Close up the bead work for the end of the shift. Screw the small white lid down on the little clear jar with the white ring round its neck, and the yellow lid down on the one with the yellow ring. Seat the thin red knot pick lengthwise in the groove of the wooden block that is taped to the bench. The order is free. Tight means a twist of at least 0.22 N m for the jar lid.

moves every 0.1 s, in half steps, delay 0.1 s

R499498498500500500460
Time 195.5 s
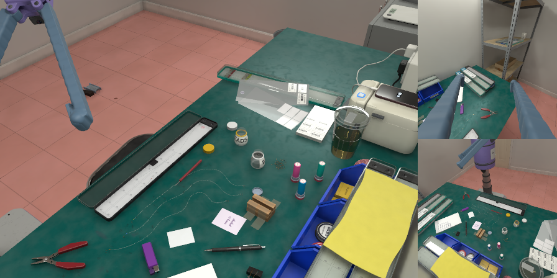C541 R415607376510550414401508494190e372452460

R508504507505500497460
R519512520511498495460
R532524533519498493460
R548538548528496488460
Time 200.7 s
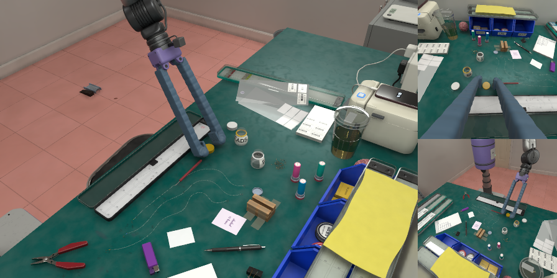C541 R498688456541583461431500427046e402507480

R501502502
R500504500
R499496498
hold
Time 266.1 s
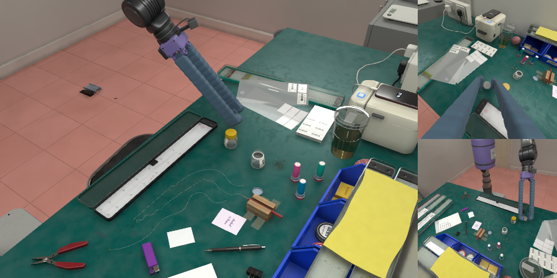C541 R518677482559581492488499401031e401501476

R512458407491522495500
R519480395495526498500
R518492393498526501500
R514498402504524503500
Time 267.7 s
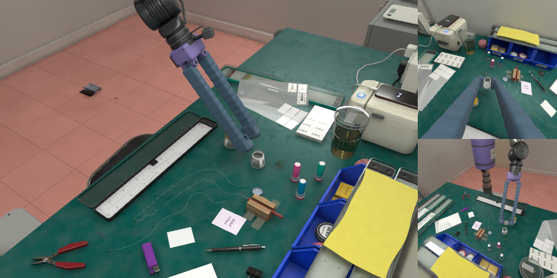C541 R525673444553581477460500408031e404500460

R535498480
R530500485
R523504488
R514504493
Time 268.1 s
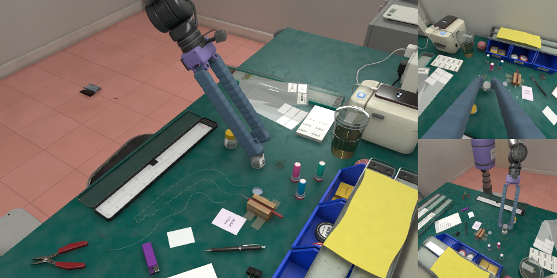C541 R532673441553582477460500408031e406504457

R504504496
R501504497
R500504500
R500506500
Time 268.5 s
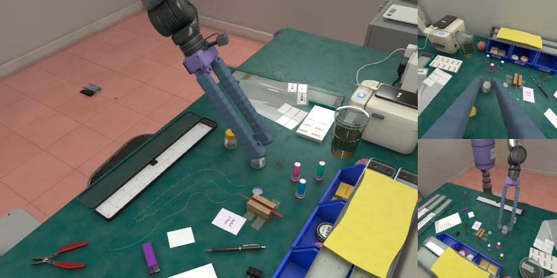C541 R533675440553581477460500408031e407507456

R498506501
R499504498
R499504498501500502500
hold
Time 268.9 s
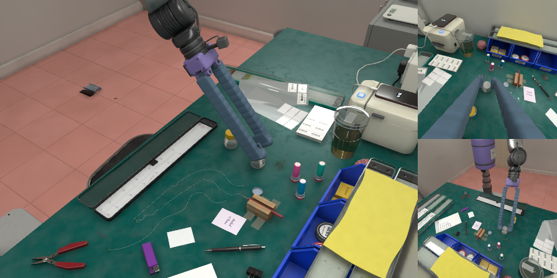C541 R533677441553581477460500408031e407508457

hold
hold
R497498499500500500520
hold
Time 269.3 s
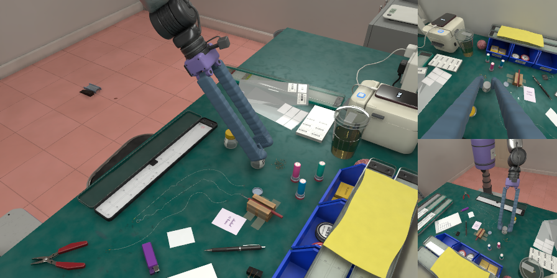C541 R533677440553582477460500408031e408508456

hold
hold
R500502500
R496514502
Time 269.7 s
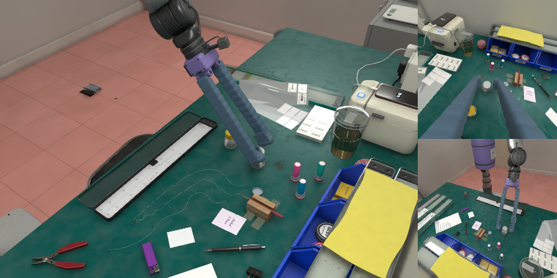C541 R533677441553582477460500408052e408508456

R494526501
R492536502
R490536503
R492526502
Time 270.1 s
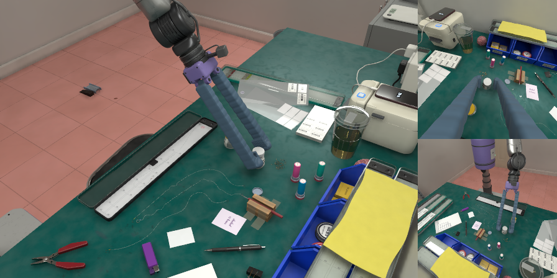C541 R532684441552582477460500408052e409513457

R496510500
R497502499
hold
hold
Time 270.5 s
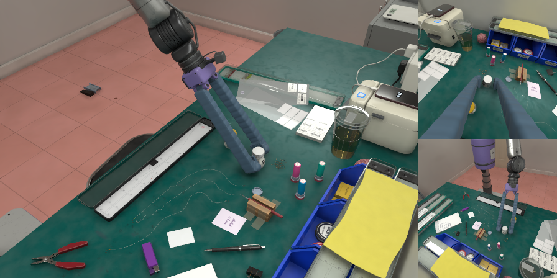C541 R531687441553582477460500408052e409515457

R499496498500500500480
hold
hold
hold
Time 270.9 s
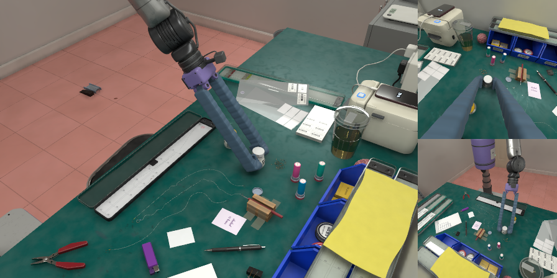C541 R531687441553582477460500408038e409515457

hold
R500498500500500500491
hold
hold
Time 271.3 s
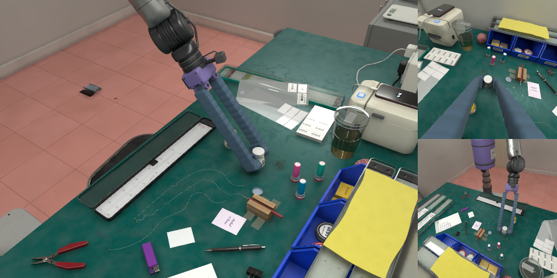C541 R531687441553582477460500408038e409515457

R495486498
R483476497
R456474493
R433484486501502502500
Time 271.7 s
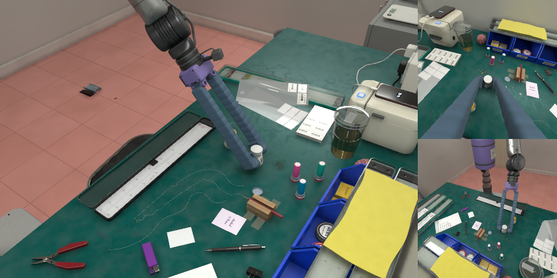C541 R529684441553581477460500408038e409513457

R428496485
R436504487
R458512492
R479516495
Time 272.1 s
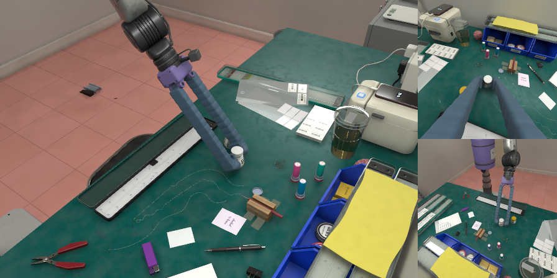C541 R516684439553582477460501408038e406504456

R492514497500502500500
R497508499
hold
hold
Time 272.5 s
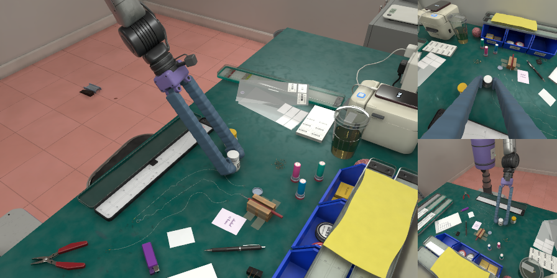C541 R513687438553582476459500409038e407506457

R501500497500500500514
R501500497500500500500
hold
hold
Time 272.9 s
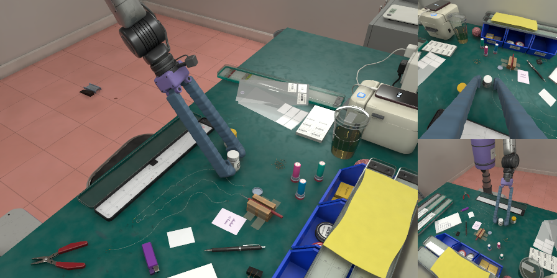C541 R513688438553582476459500409052e407506457

R498492501
R500476500
R499456498
R499440498491500500500
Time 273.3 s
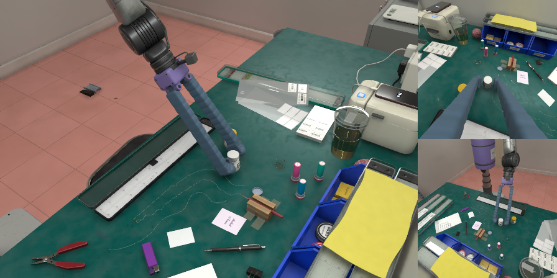C541 R514685438553582476459500409052e406505457

R500438496481500503500
R500454500474502506500
R497472499470504511500
R498482496470506512500
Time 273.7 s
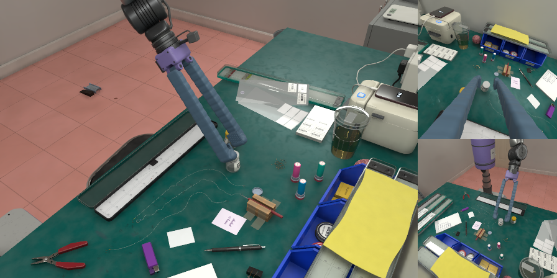C541 R514674438552579468459490409052e403498462

R498482496476510514500
R498480496481512516500
R496480497487512520500
R499482498498512523500
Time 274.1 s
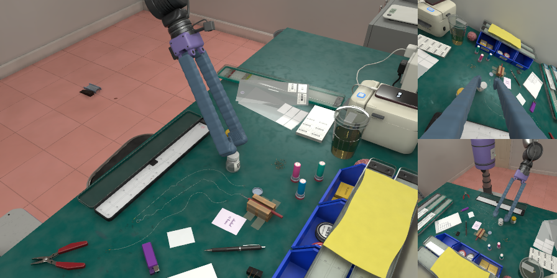C541 R514670437538578450456468416052e404506472

R499486498508512525500
R500498496517510525500
R500510500523506524500
R500516500529502522500
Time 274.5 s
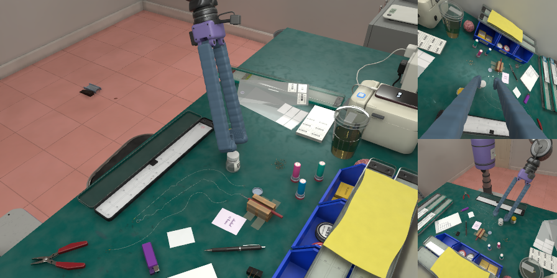C541 R513669437518587454456465417052e407514469

R500514500532500520500
R499510498535498516500
R499512498538496513500
R499512498537494511500
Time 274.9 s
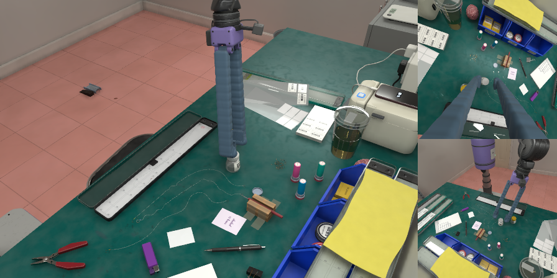C541 R513672438505596472460476412052e411523456

R499508498535494507500
R499508498527496505500
R501502497519496502500
R499500498511498499500
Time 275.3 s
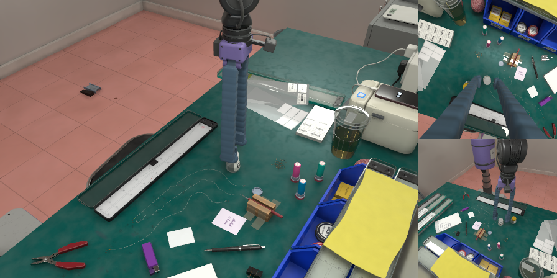C541 R514674438499600496465496407052e413529442

R499498498506500499500
hold
hold
hold
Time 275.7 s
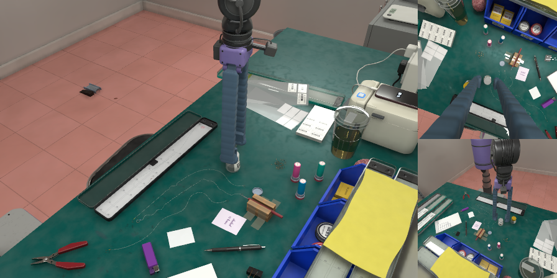C541 R514675438499600500465500406052e413529439

hold
R496498497499500498465
R496498496
R496498497
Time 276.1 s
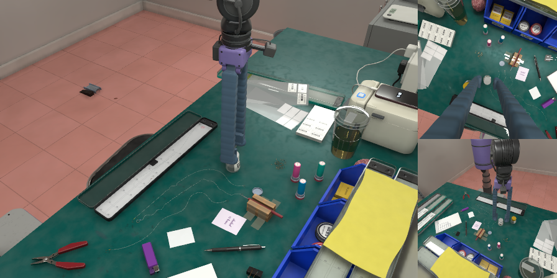C541 R513675438500600500465500406041e413528439

R499500498
R499502498
R499502498
R499506498
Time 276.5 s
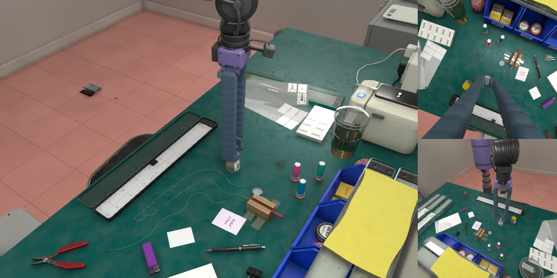C541 R513676438500600500465500406017e413528439

R500508500
R497510499
R497516499
hold
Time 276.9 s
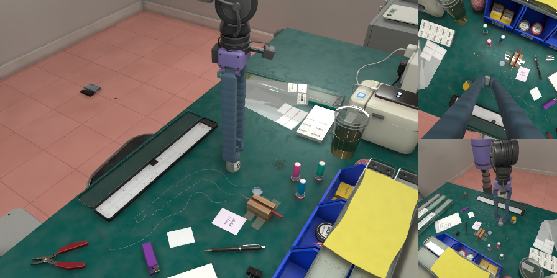C541 R513676438501600500465500406017e413529439

hold
R496518497498512501500
R496524497498534501500
R496530497498548501500
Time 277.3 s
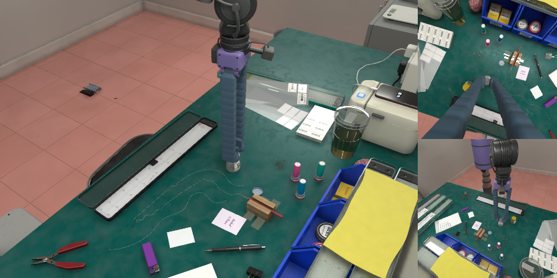C541 R513676438501600500459501409017e413528439

R496536497499554503500
R495540498499556503500
R495542498499556503500
R495544498497556504500
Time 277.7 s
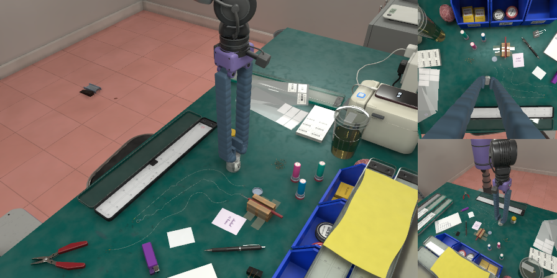C541 R514677438501600501430502429017e413529438

R495544498497556504500
R495546498499556503500
R495546498499556503500
R495546498499556503500
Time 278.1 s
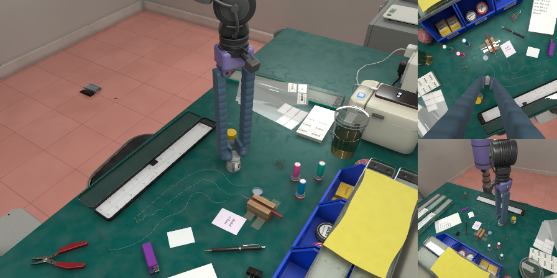C541 R514677438502600501405502468017e413529438

R495546498497556504500
R495546498499556503500
R495546498499556503500
R494546496499558503500
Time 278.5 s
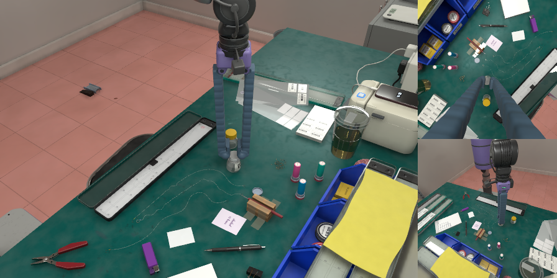C541 R514677438502600500400502504017e413529439

R494546496500556504500
R494546496500556504500
R494548496499556503500
R492548497499556503500
